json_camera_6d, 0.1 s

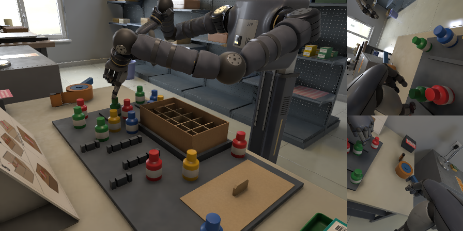R -131 -292 1119, -3 91 41, -91 15 -38, 96, tips 15 -12 123, 21 106 124, 4 106 125, -13 107 122, -28 104 102. L -209 -81 867, -35 87 34, 15 41 -90, 22, tips 15 -21 125, 16 -72 126, 6 -44 75, -10 -40 66, -21 -39 60. Base. Camera 386, 3 -91 -41
{"right": {"position": [-0.131, -0.292, 1.119], "rotation": [0.409, 0.383, -0.828, -0.912, 0.146, -0.383], "gripper": 0.096, "thumb": [0.015, -0.012, 0.123], "index": [0.021, 0.106, 0.124], "middle": [0.004, 0.106, 0.125], "ring": [-0.013, 0.107, 0.122], "little": [-0.028, 0.104, 0.102]}, "left": {"position": [-0.209, -0.081, 0.867], "rotation": [0.924, 0.268, 0.273, 0.147, 0.408, -0.901], "gripper": 0.022, "thumb": [0.015, -0.021, 0.125], "index": [0.016, -0.072, 0.126], "middle": [0.006, -0.044, 0.075], "ring": [-0.010, -0.040, 0.066], "little": [-0.021, -0.039, 0.060]}, "base": [0.000, 0.000, 0.000]}

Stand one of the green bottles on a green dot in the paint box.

{"right": {"position": [-0.132, -0.292, 1.120], "rotation": [0.409, 0.383, -0.828, -0.912, 0.146, -0.383], "gripper": 0.096, "thumb": [0.015, -0.012, 0.123], "index": [0.021, 0.106, 0.124], "middle": [0.004, 0.106, 0.125], "ring": [-0.013, 0.107, 0.122], "little": [-0.028, 0.104, 0.102]}, "left": {"position": [-0.208, -0.077, 0.870], "rotation": [0.924, 0.267, 0.274, 0.149, 0.408, -0.901], "gripper": 0.016, "thumb": [0.015, -0.027, 0.125], "index": [0.016, -0.066, 0.126], "middle": [0.006, -0.043, 0.075], "ring": [-0.010, -0.040, 0.067], "little": [-0.021, -0.039, 0.059]}, "base": [0.000, 0.000, 0.000]}
